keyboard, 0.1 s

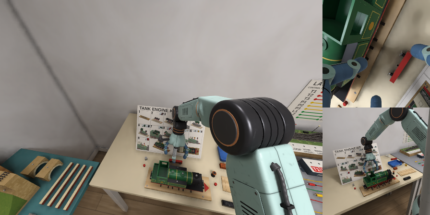R 72 610 324, -9 91 -40, 25 41 88, 79, tips 0 -23 147, 52 30 147, -52 30 146. Base. Camera 716, 0 63 78, 100 0 0

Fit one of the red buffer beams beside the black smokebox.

> d2 f12 w1 k1 q2 x1
